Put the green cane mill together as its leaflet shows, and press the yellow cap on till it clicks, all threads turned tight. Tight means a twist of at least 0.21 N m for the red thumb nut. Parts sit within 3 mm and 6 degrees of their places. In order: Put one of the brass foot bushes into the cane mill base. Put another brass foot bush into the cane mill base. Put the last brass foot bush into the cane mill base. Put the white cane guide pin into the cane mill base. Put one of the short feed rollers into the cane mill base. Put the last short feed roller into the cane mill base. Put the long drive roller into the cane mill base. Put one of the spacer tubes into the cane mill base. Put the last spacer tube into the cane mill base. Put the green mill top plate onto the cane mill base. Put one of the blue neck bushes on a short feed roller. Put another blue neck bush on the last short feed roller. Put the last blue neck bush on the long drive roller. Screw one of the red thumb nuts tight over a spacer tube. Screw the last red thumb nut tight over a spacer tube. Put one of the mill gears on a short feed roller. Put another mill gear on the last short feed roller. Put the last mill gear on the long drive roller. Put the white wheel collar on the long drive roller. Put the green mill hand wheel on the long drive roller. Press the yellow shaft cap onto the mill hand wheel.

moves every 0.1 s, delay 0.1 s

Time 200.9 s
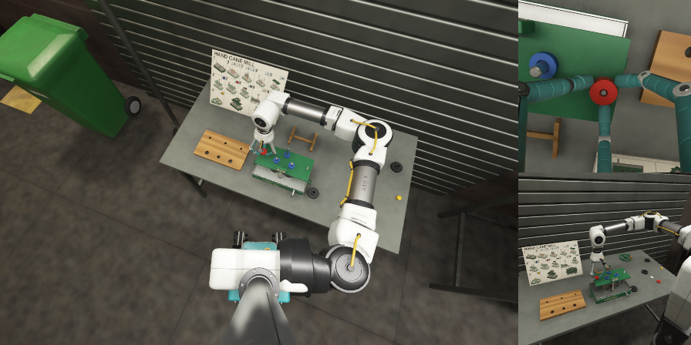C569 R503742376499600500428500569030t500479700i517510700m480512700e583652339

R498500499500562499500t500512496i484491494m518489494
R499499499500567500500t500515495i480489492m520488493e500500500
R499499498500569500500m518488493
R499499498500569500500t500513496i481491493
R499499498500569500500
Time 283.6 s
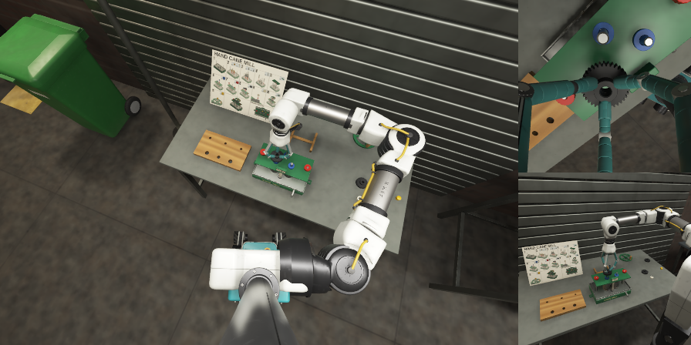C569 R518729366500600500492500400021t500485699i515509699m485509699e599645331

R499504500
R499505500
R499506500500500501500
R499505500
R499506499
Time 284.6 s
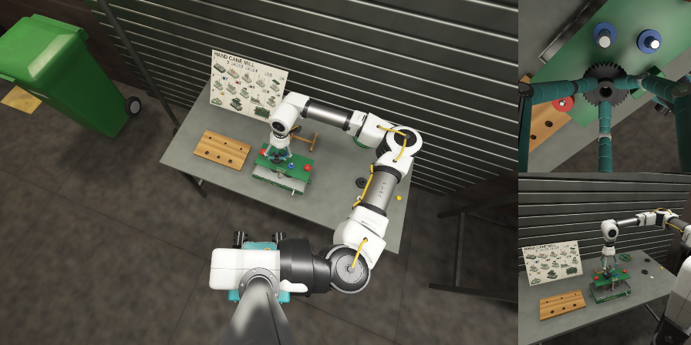C569 R518734366500600500492500400021t500485699i515509699m485509699e599648331

R499506499
R498505499
R498505499
R498505498
R499504498
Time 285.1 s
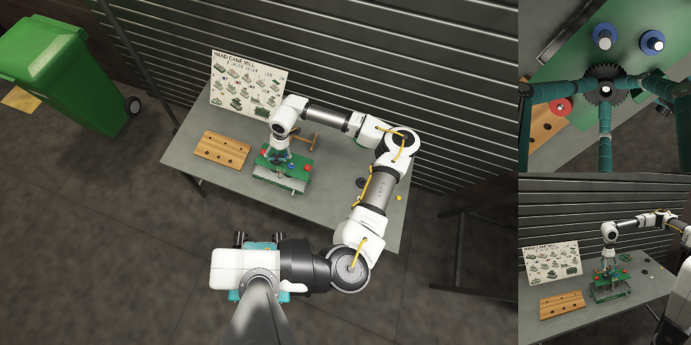C569 R518737366500600500492500400021t500485699i515509699m485509699e598649331

R499502499
R499500499t500513496m522488491
hold
hold
Rt500507498i489495497m511494496
R499499499t500501500i500500501m500500501
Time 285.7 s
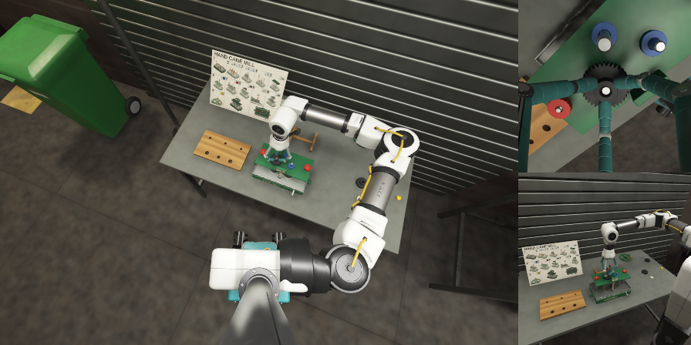C569 R518738366499600500492500400021t500485699i515509699m485509699e598650331

Rt500499500i501500500m499500500
Rt500498500i501501500m499501500
Ri501501499m499501499
Rt500498500i502501500m498501500
Rt500493500i505503500m495503500
hold
Rt500495500
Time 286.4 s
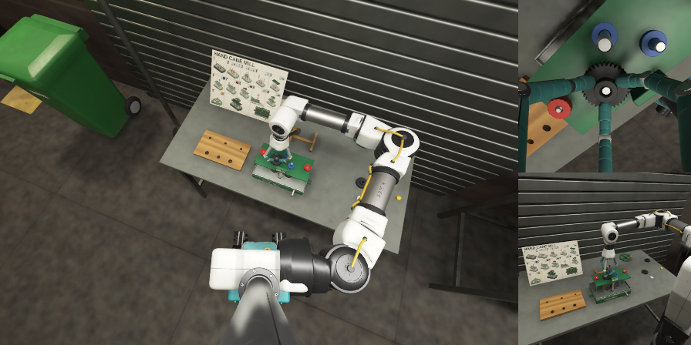C569 R518738366499600500492500400030t500480699i519511699m481511699e598650331

hold
R499493499
R499484499
R498469499t500499500i501500500m499500500
R498455498e503477497
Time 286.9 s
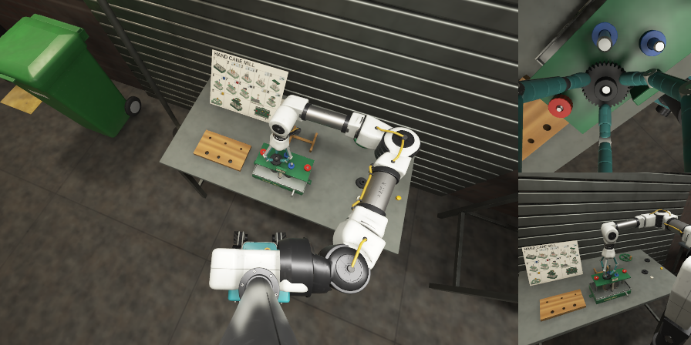C569 R518737366499600500492500400038t500475699i522513700m478513699e598650331

R506447498
R520447496
R537462494
R552483491
R561505490
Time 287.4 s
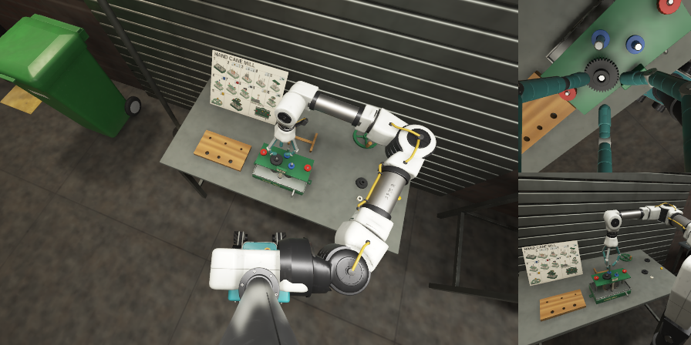C569 R524719366499600501492501400040t500474699i523513700m477513699e604641327

R564519490
R563527490
R562531490e538513457
R561532490
R561532490
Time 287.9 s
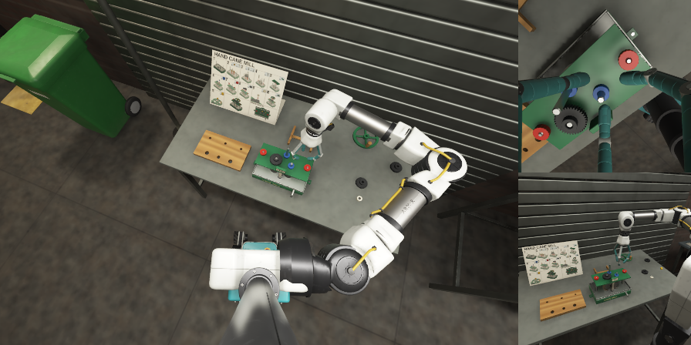C569 R549725362499600500492500400040t500474699i523513700m477513699e621645310

R561532490
R561533490
R561533490
R561533490
R561532490
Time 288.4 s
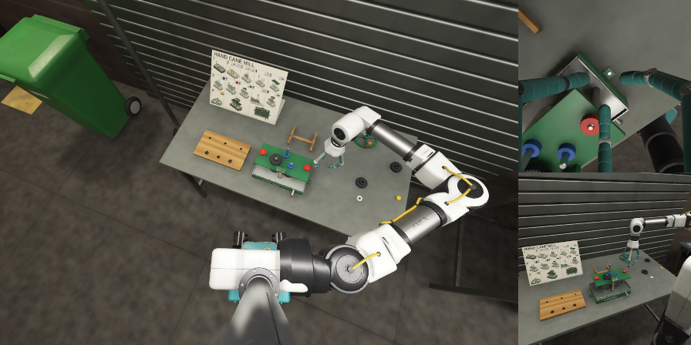C569 R574739358499600500492500400040t500474699i523513700m477513699e632651293

R561532490
R562532490
R562532490
R562532490e508503474
R561532490
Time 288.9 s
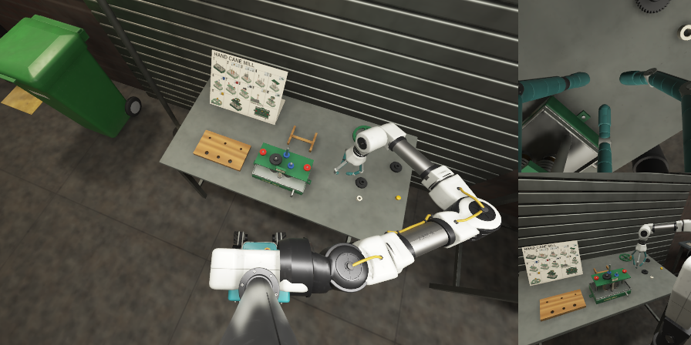C569 R599753354499600500492500400040t500474699i523513700m477513699e637655278

R560531491
R557530491
R551526492
R541521493
R528514495
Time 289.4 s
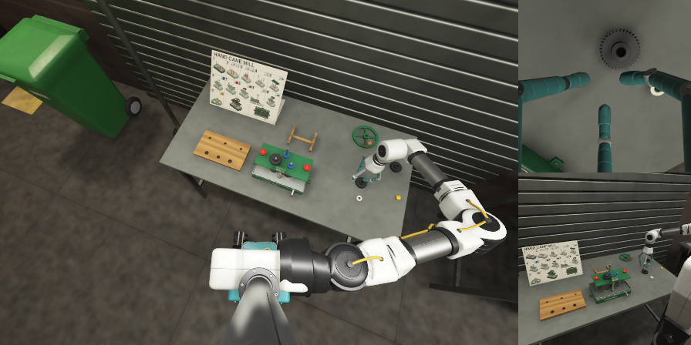C569 R623766351499600500492500400040t500474699i523513700m477513699e639656271

R515507497
hold
hold
R499498499500500499500
hold
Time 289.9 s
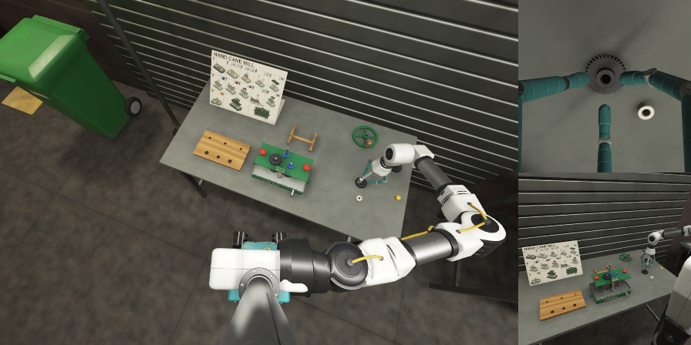C569 R631770350499600500492500400040t500474699i523513700m477513699e639657270

hold
R499505499
R499512499
R499519499
R499521499
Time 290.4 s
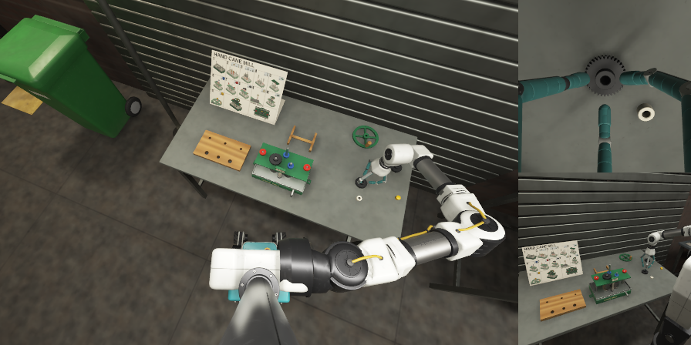C569 R631772350500600500492500400040t500474699i523513700m477513699e639658271

R499519499
R499514499
hold
R498503499
hold
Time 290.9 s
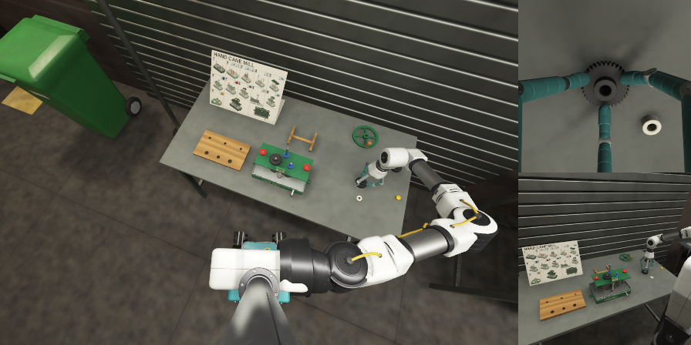C569 R631779350500600500492500400040t500474699i523513700m477513699e638660274

Rt500502500i497499500m502499500
Rt500504500i495497500m504497500
R499498499
Rt500504500i496497500m504498500
Rt500504500i495497500m504498500
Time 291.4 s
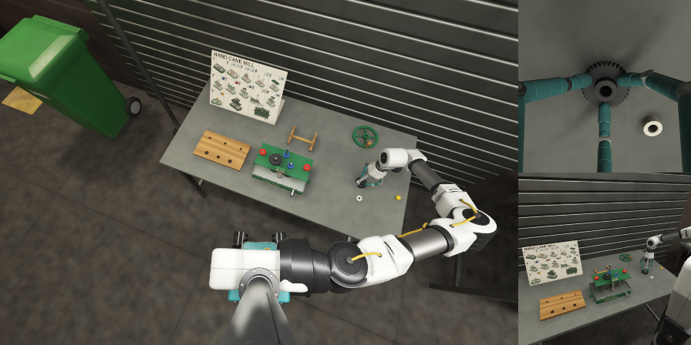C569 R631780350500600500492500400032t500477699i519511700m480511699e638660274

Rt500504500m504498500
Rt500504500i499500500m504498500
Rt500504501m501500500
Rt500501500i495497499m504498499
Rt500507497i487492495m511493496
Rt500510496i482490494m516490494
hold
Rt500510497m516492494
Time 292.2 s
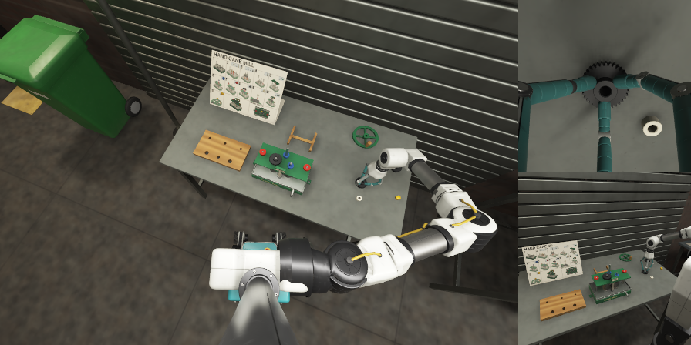C569 R631780350500600500492500400021t500483699i515508700m485508699e638660274

Ri484491494
Rt500511497i483491494m517492494
Rt500511496i483491493
Rt500512496i482491493m517491493
Rm518491493
Ri481490493m518490493
Rt500512496
R499497499i480490492m519490493
Rt500513496
Ri480489492m520490492
Ri479489492m520489492
Rm521489492
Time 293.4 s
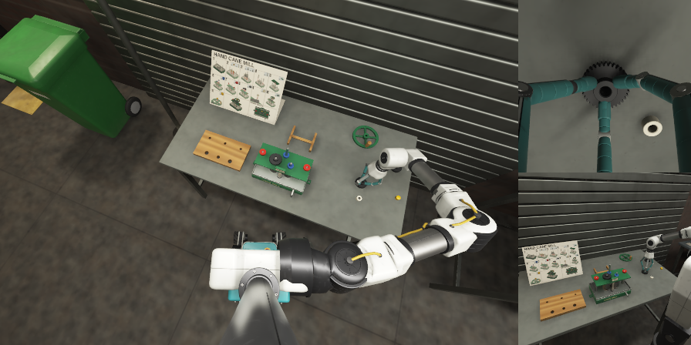C569 R631780350500600500492500400021t500484699i515508700m485509699e638660274

hold
R498492499t500514495i478489491
R498483499
R496468499
R493453499
R487441500
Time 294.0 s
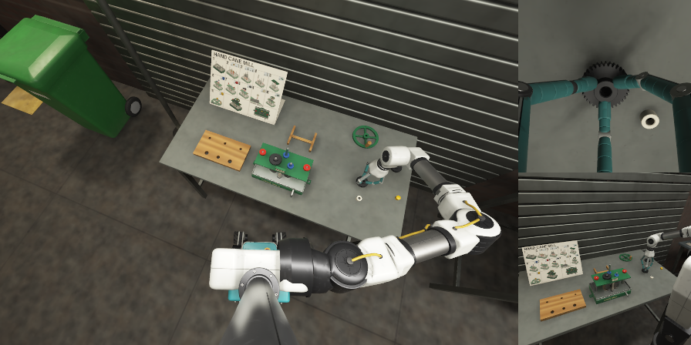C569 R630774350500600500492500400021t500484698i515509700m485509699e638659272

R479435501i478488491m522489491
R469435501
R460439502
R451445503
R444452504e498491514
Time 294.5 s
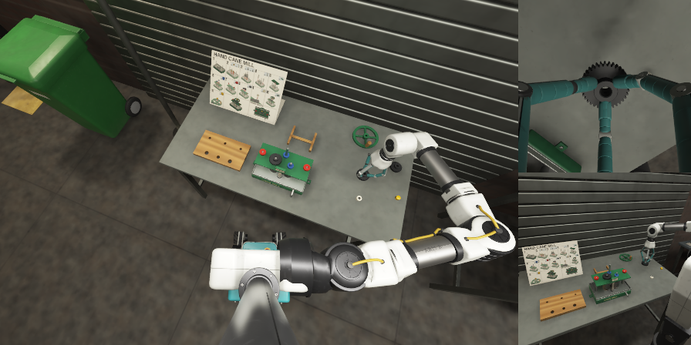C569 R620750351500600500492500400021t500484698i515508700m485509699e640654266

R438459505e497492520
R435466505500500500500t500513496i477490491m521487491e495491527
R432472504
R430477504
R429481504
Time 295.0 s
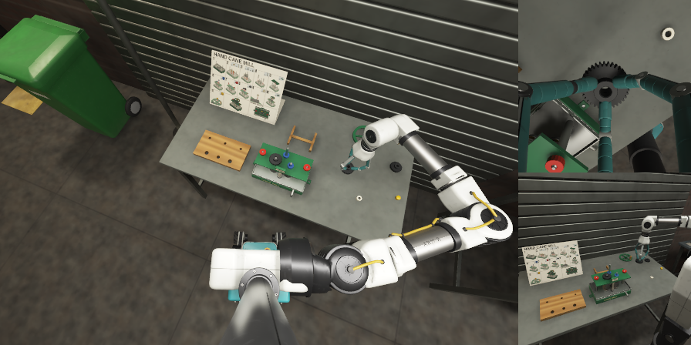C569 R595735354501600501492501400021t500484698i515508700m485509699e638651275

R428484505
R428485505e480493545
R427486505e477491547
R427486505i477491491
R427486504
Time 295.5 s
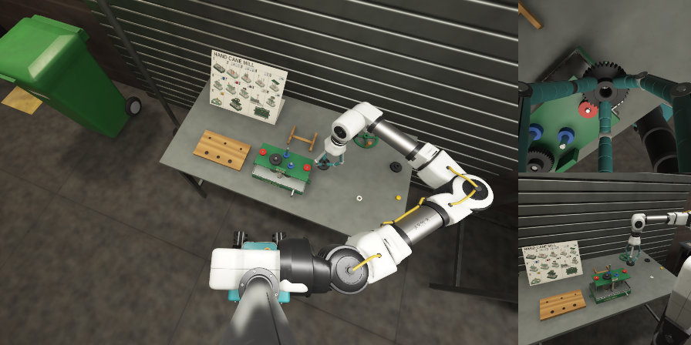C569 R566729356501600500492501400021t500484698i515508700m485509699e631647294

R429487504
R432490504
R441497503
R455506502
R471509501
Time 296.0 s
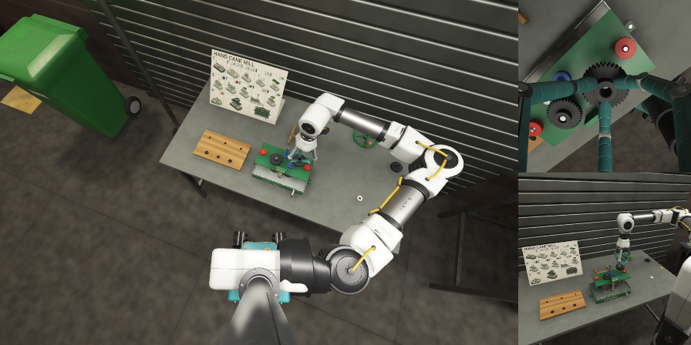C569 R540725359501600500492500400021t500484698i514509700m485509699e618645314

R485507500
hold
hold
hold
hold
hold
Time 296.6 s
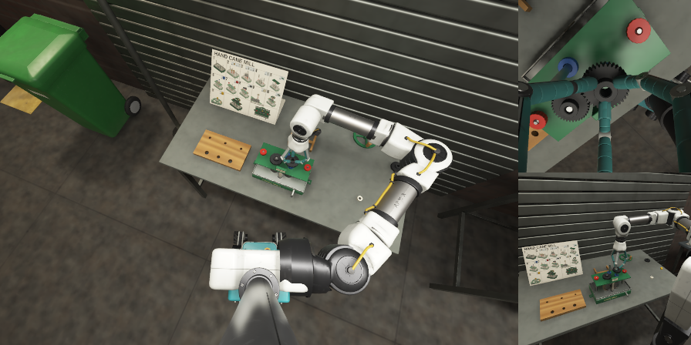C569 R535728359500600500492500400021t500484698i514509700m485509699e613646319

R499499499
R500501499
R500504499
R500505499
R500505499
R499505499
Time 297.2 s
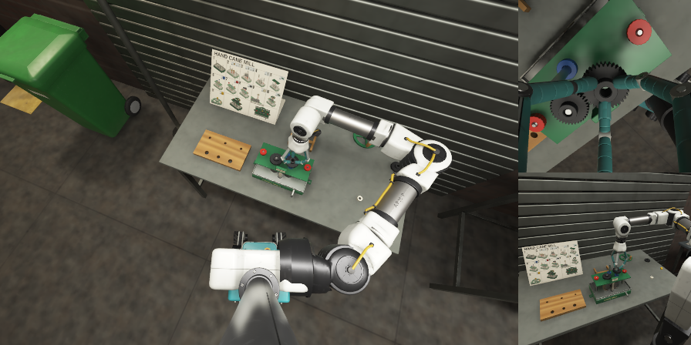C569 R535730359500600500492500400021t500484698i514509700m485509699e613647319

R499506499
R499506499i476491491m522488491
R499506499
R499505499
R499505499
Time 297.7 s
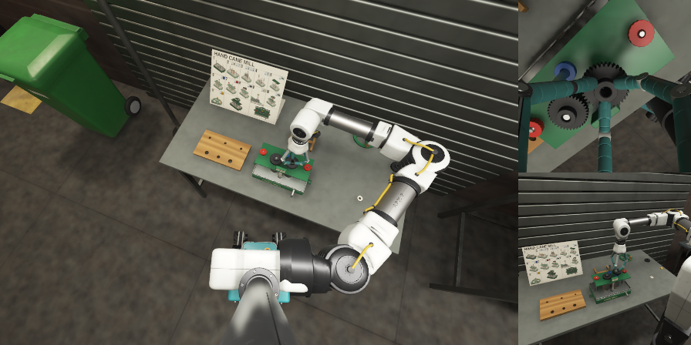C569 R535733359500600500492500400021t500484698i514509700m484509699e613648319

R499506499
R499506499t500512497i478489491m524490491
R499506499
R499505498i479486491m525492491
R499505498
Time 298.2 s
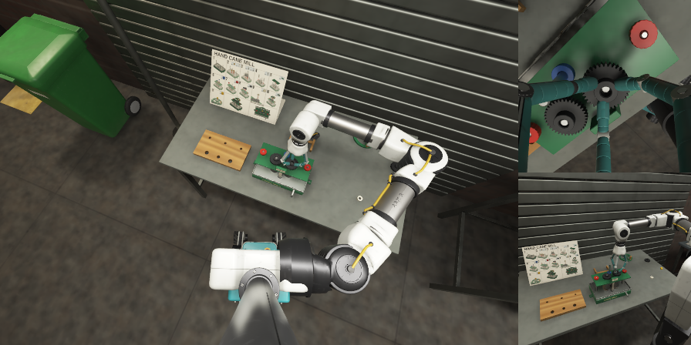C569 R536736359500600500492500400021t500484699i513511700m484507699e613650319

R498504498t500512496i479486491m525493491
hold
hold
hold
R499498499
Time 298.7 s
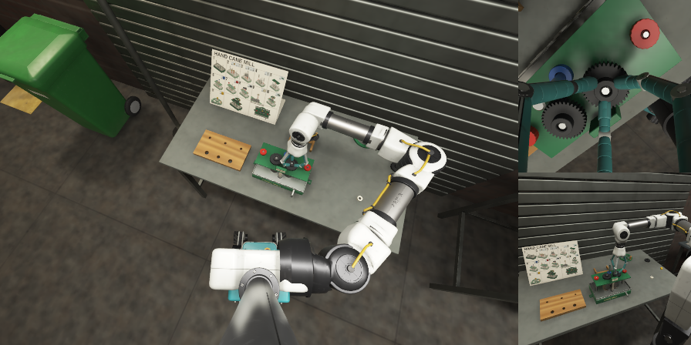C569 R535738359500600500492500400021t500484699i515510700m485509699e613651319

hold
hold
hold
R499499499t500506498i489494496m512496496
Rt500501500i499500500m500499500
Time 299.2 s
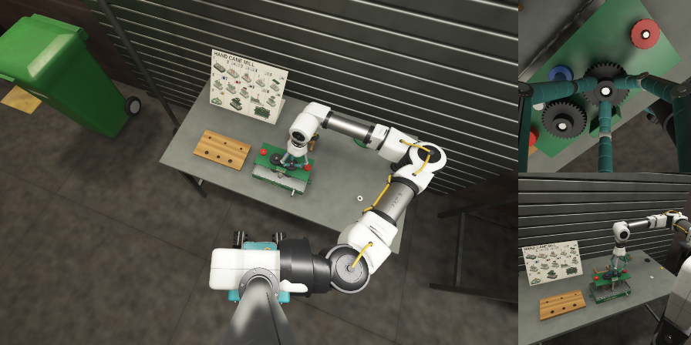C569 R535738359500600500492500400021t500484699i515509700m485509699e613651319

Rt500499500i501501500m499500500
Rt500498500i501501500m499501500
Rt500498500i501501500m499501500
Rt500498500i502501500m498501500
Rt500493500i506503499m495503499
hold
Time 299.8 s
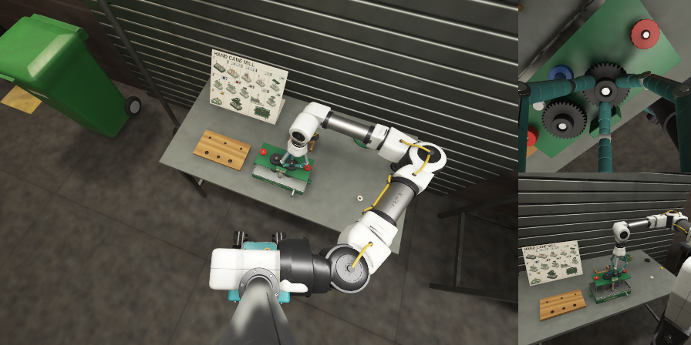C569 R535738359500600500492500400028t500481699i518511700m482511700e613651319

Rm496502500
Ri501500500
R499493499t500499500e502495498
R500484499e504490497
R509475497
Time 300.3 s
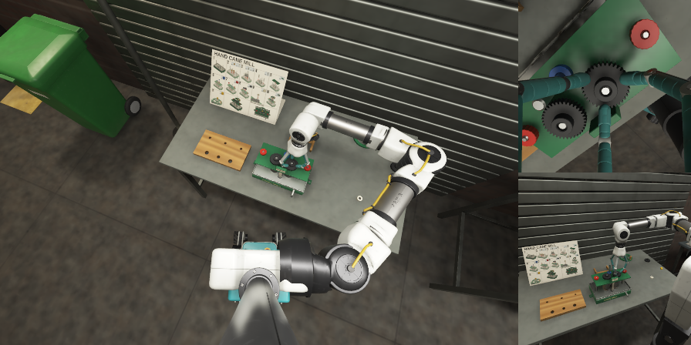C569 R535737359500600500492500400039t500474699i523513699m477513700e613651319

R524472493
R542478489
R557491486
R564504484
R566513484
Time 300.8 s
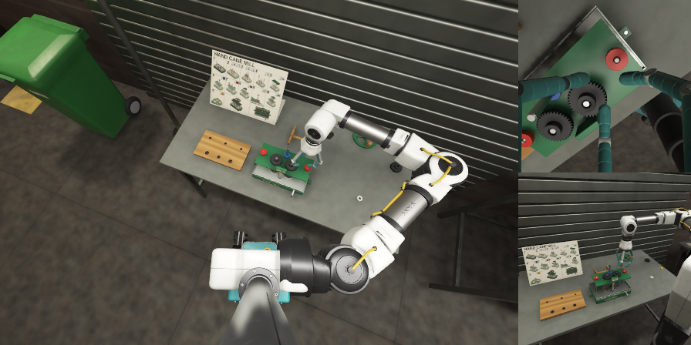C569 R550730356500600501492501400039t500474699i523513699m477513700e622647310

R566517484
R566520484
R566520484e526505444
R566520484
R566519485
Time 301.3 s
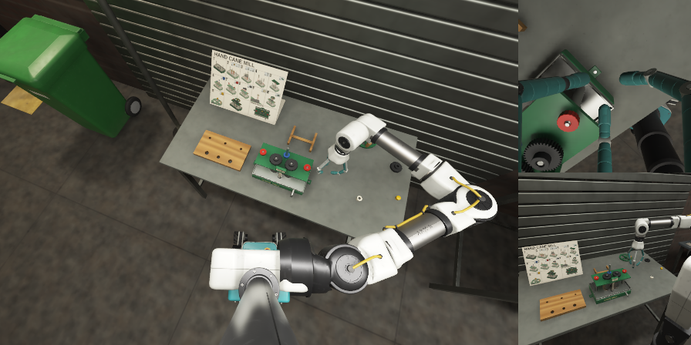C569 R577738350500600500492500400039t500474699i523513699m477513700e634651287

R566520484
R566520484
R567519484
R567519484
R567519485
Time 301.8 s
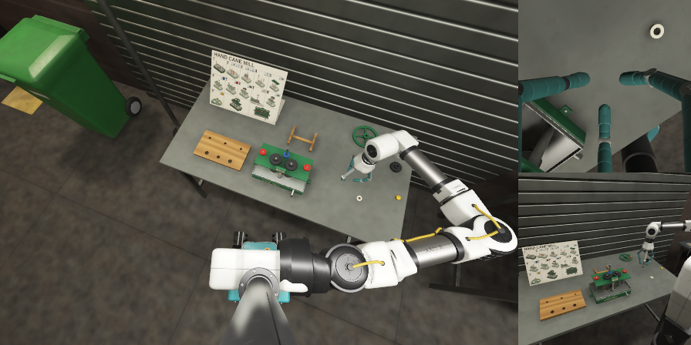C569 R604747344500600500492500400039t500474699i523513699m477513700e640653267

R566520484
R566519484
R566519484
R567519484
R567520484
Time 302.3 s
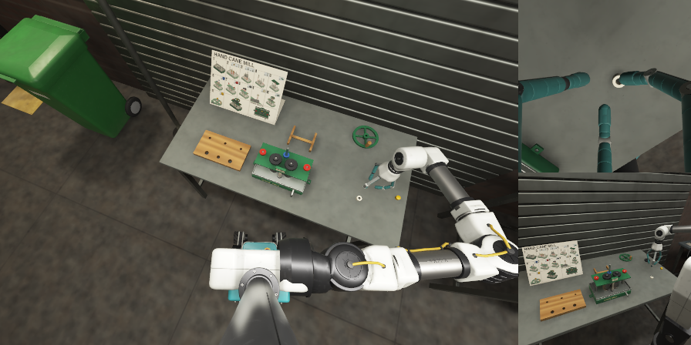C569 R631755338500600500492500400039t500474699i523513699m477513700e641653254

R567520484
R566519484
R566519484500500499500
R565519485
R562518486
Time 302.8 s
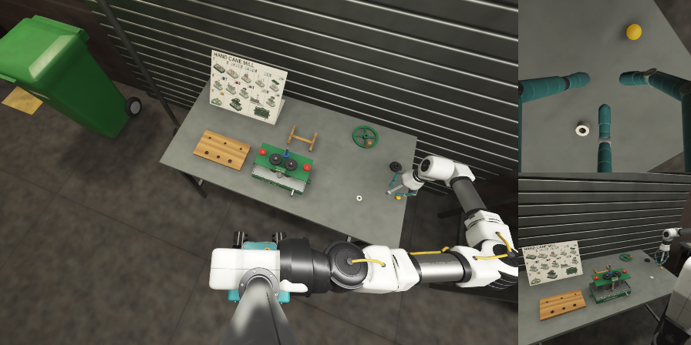C569 R659764331499600500492500400039t500474699i523513699m477513700e641653251

R555515487
R545511489
R530507492
R516504495
hold
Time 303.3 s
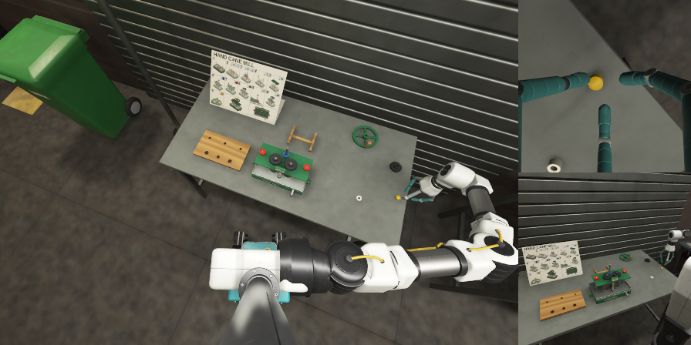C569 R678770327500600500492500400039t500474699i523513699m477513700e641656255

hold
hold
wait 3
R497498499
hold
hold
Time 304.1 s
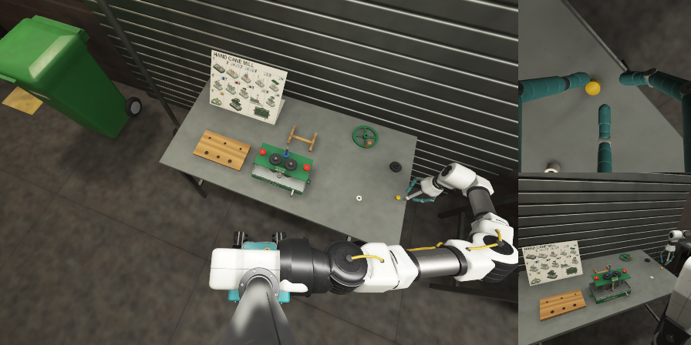C569 R679770327500600500492500400039t500474699i523513699m477513700e641656256

hold
B501499501
B506493510
B516481526
B527470541
B532464548
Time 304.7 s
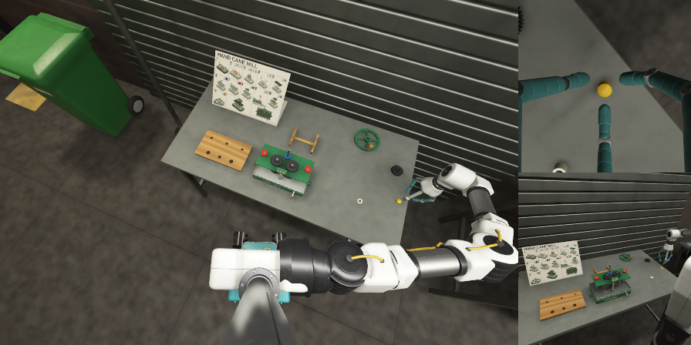C568 R682769328501600501492501400039t500474699i523513699m477513700e644656258

B530466546
B523475535
B512489518
hold
hold
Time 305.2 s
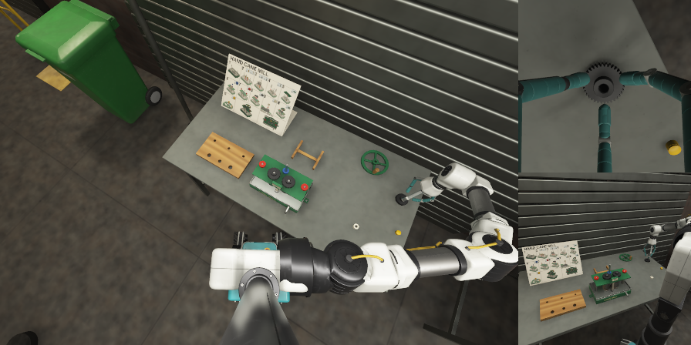C569 R676773326499600499492499400039t500474699i523513699m477513700e635656254

hold
hold
hold
hold
hold
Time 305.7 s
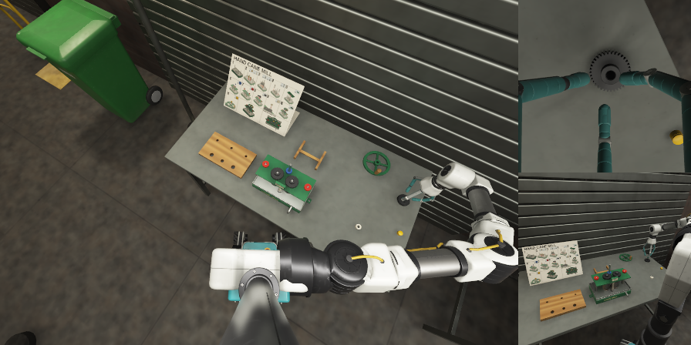C569 R679770327501600500492500400039t500474699i523513699m477513700e642656255

hold
hold
hold
hold
hold
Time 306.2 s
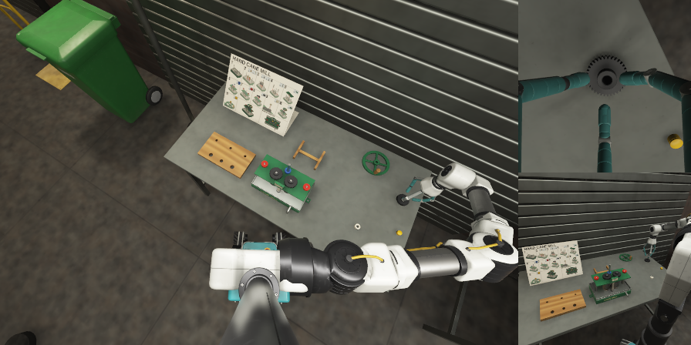C569 R679771327500600500492500400039t500474699i523513699m477513700e640656256

R499508498
R499519496
R499525496
R499523497
R499515498
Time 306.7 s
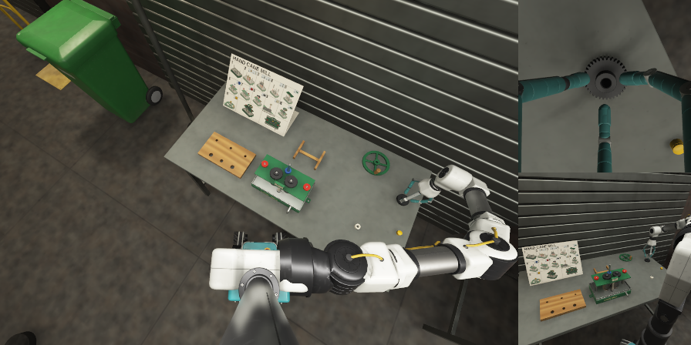C569 R679775326500600500492500400039t500474699i523513699m477513700e640657258

hold
hold
Rt500502500i498499500m502499500
Rt500504500i496498500m504498500
Ri496498500m504498500
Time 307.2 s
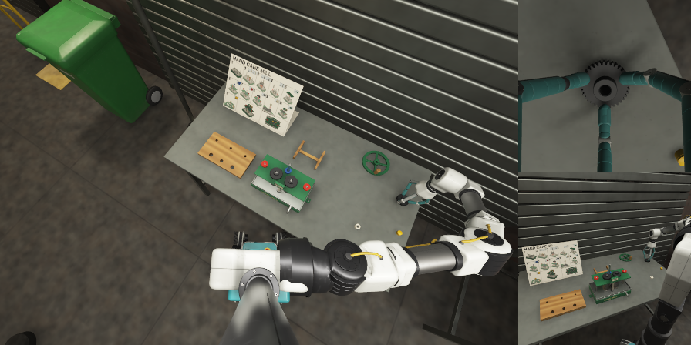C569 R679780326500600500492500400039t500474699i522513699m478513700e640659260

Rt500504500i496498500m504497500
Rt500504500i496498500m504497500
Ri496498500m504497500
Rt500504500i496498500m504498500
Rt500504501i501500500m501500500
